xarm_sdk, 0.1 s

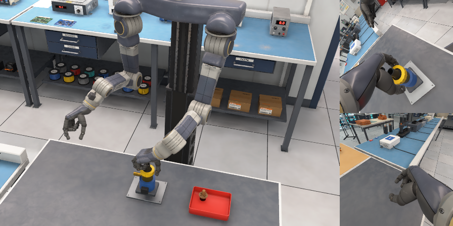R 503 -246 191, 52 24 -82, 42 -91 0, 22, tips 15 21 124, 16 72 125, 6 43 74, -10 40 66, -21 39 60. L 486 86 125, 0 0 -100, 3 100 0, 65, tips 15 -7 125, 24 -86 126, 6 -87 126, -10 -41 64, -22 -40 58. Base. Camera 1399 536 1167, -75 -30 -60, -40 92 4
right.set_servo_cartesian([503.3, -246.3, 190.7, -180.0, -34.8, 24.9])
right.set_gripper_position(191)
right.move_thumb(15.5, 21.1, 124.4)
right.move_index(15.5, 72.1, 125.3)
right.move_middle(6.2, 43.4, 74.2)
right.move_ring(-9.9, 40.4, 66.0)
right.move_little(-21.2, 38.9, 59.7)
left.set_servo_cartesian([485.7, 85.7, 124.8, 179.8, 0.0, 178.5])
left.set_gripper_position(572)
left.move_thumb(14.9, -6.9, 124.5)
left.move_index(23.8, -86.1, 125.8)
left.move_middle(6.5, -86.9, 125.6)
left.move_ring(-10.3, -40.9, 63.8)
left.move_little(-22.1, -39.8, 57.9)
base.move(0.0, 0.0, 0.0)

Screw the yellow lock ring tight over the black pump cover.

right.set_servo_cartesian([503.8, -246.7, 190.3, -179.9, -34.9, 24.8])
right.set_gripper_position(193)
right.move_thumb(15.6, 20.9, 124.4)
right.move_index(15.5, 71.3, 125.2)
right.move_middle(6.1, 43.5, 74.4)
right.move_ring(-9.9, 40.5, 65.4)
right.move_little(-21.0, 38.8, 59.7)
left.set_servo_cartesian([485.2, 85.3, 124.2, 179.8, 0.0, 205.0])
left.set_gripper_position(574)
left.move_thumb(15.1, -7.0, 124.6)
left.move_index(23.8, -86.3, 125.8)
left.move_middle(6.3, -87.5, 125.6)
left.move_ring(-10.3, -41.1, 65.3)
left.move_little(-21.1, -39.8, 58.9)
